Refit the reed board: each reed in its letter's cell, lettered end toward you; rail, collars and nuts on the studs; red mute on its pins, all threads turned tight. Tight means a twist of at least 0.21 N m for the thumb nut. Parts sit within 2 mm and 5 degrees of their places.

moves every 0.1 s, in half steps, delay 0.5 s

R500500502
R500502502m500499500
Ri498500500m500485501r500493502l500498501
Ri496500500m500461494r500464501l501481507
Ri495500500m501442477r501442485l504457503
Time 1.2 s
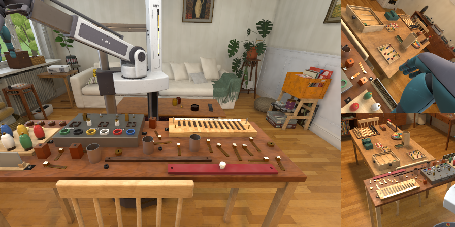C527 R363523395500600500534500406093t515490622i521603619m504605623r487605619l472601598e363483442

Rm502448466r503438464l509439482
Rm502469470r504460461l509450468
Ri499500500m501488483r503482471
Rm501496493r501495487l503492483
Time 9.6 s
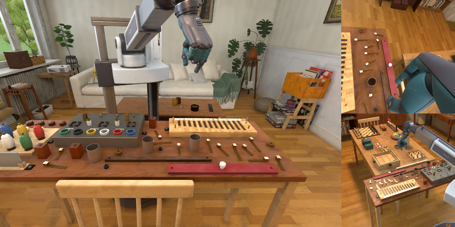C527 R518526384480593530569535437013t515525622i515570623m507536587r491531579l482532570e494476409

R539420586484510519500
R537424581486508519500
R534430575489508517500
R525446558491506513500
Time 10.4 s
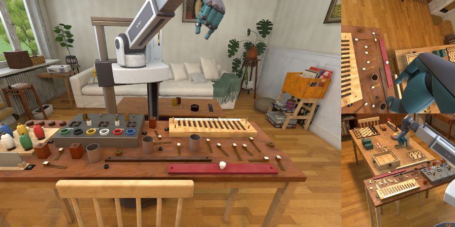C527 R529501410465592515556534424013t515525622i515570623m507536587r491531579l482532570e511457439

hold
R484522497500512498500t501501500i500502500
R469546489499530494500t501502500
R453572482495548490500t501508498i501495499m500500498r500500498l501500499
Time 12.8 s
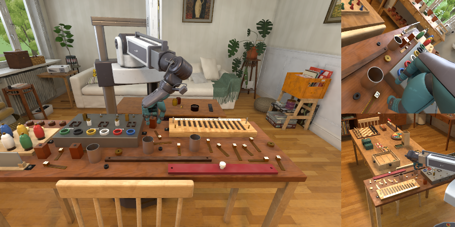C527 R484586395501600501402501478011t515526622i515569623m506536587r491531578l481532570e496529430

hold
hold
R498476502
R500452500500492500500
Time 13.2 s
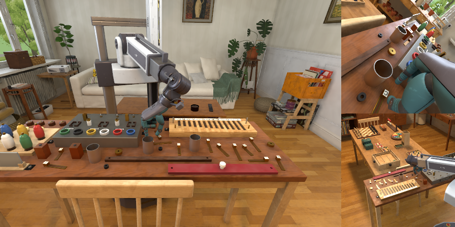C527 R483597395500600500401500483012t515526622i515569623m506536587r491531578l481532570e495541428

R504452496502466500500
R509468493504438500500
R513484491504422500500
R515494489504416500500
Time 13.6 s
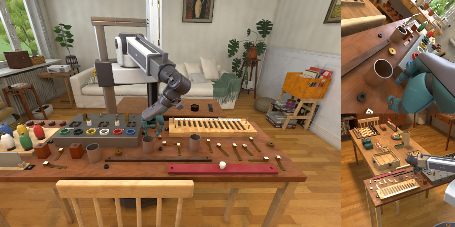C527 R483596395500600500402500483012t515526622i515569623m506536587r491531578l481532570e496541428

R517500483504414502500
R520502478504412502500
R520502474504414500500
R520502472504414500500
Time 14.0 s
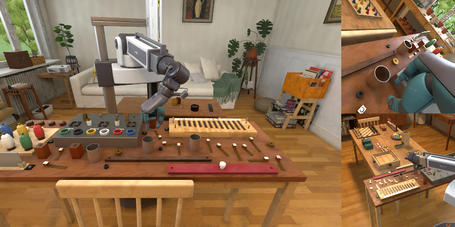C527 R485587394499600503412501453012t515526622i515569623m506536587r491531578l481532570e494533432

R518502475504414500500
R514502479504416500500
R509500489502414500500
R506500497498414498500
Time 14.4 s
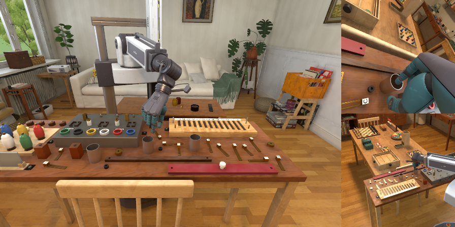C527 R489587390495600505457502410012t515526622i515569623m506536587r491531578l481532570e487532439

R501502508496414496500
R498502518496414496500
R496502526496414496500
R495502530495414494500
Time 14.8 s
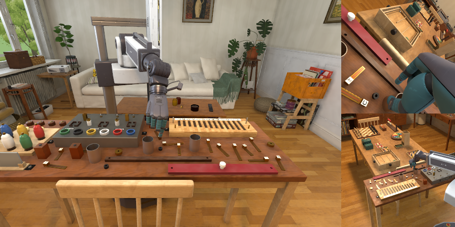C527 R493587384490599504519506402012t515526622i515569623m506536587r491531578l481532570e479531436

R497502532495414494500
R497504532495414494500
R497518530497418494500
R498534524496428496500
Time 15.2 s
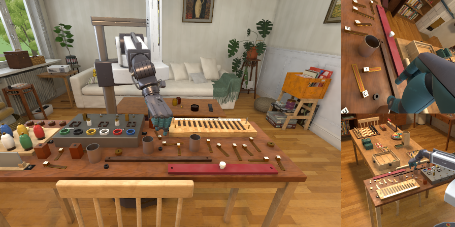C527 R494587386491599495574504432012t515526622i515569623m506536587r491531578l481532570e468531432

R499546514498452496500
R499548506502480498500
R498532502
hold
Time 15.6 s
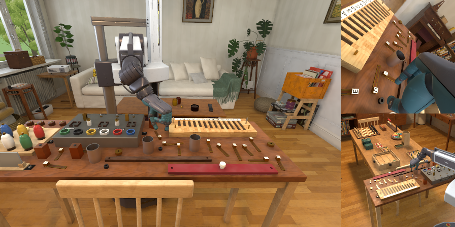C527 R493587392500599487599499489012t515526622i515569623m506536587r491531578l481532570e459533427

R498502502500500500500
hold
R500502502
R506512499
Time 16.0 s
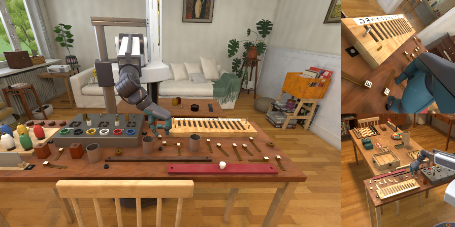C527 R494596395505599487598497518012t515526622i515569623m506536587r491531578l481532570e458540421

R512522497500502498500
R510528497
R506530499
R502528498
R500526498
R500516500
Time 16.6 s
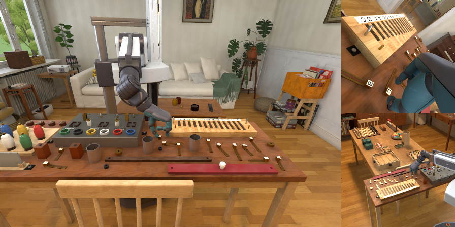C527 R494598395505599487598497518012t515526622i515569623m506536587r491531578l481532570e459542420

hold
hold
R498500502t500502500i500496499
Rt500505500i500493499
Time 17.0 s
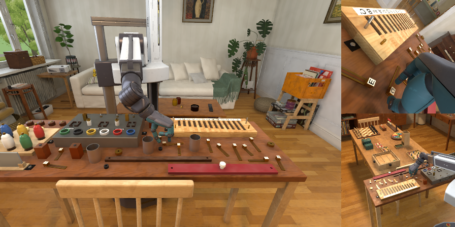C527 R496604394506599487598496517012t515526622i515569623m506536587r491531578l481532570e460547419

Ri500495499
Rt500504500i500499500
Rt500504500
hold
Rt500504500
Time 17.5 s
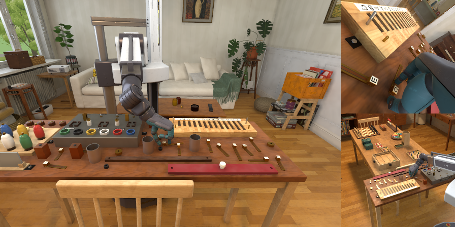C527 R496606394506599487598496517011t515526622i515568623m506536587r491531578l481532570e460549419

Rt500504500i500499500
Rt500504500
Rt500504500
Rt500499500
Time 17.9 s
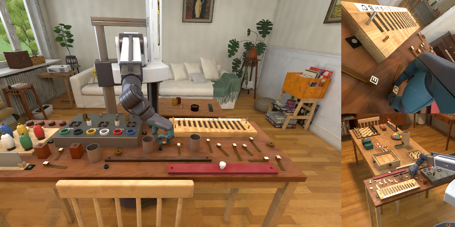C527 R496606394506599487598496517004t515532622i515564622m506536587r491531578l481532570e460549419

Rt501504498i501495499m500499499r500500499l501500500
Rt502510496i502489498m500498496r500499496l501499497
Rt502515494i502485496l502499496
Rm500498496r500499496
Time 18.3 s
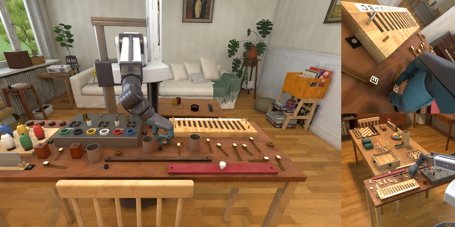C527 R496606394506599487598496517000t515536622i515564622m506536587r491531578l481532570e460549419

Ri502486496m501498496r500499496l502500496
Rt501514495m501498496r500499496l501500496
Rm500499496r500499496
Rm500499496r500499496l501499496
R498496502m500499496r500499496l501500496
R498476502m500499496r500499496
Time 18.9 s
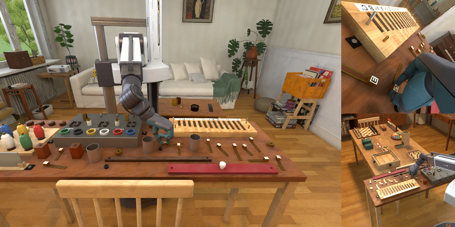C527 R496606394506599487598496517000t515537621i516562622m506534583r492530575l483531567e460549419

R500452500m500499496r500499496l500500497
R506422501500502502500m500499496r500500496
R520406502500508502500
R555428513498526500500t502514494m500500497r500500497
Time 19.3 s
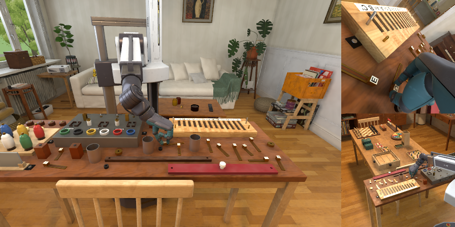C527 R496606394506599487598496517000t515537621i516562622m507533578r492529571l483531562e460549419

R590462526496546500500
R612484532496554500500
R618496532494556499500
R620502534494558499500
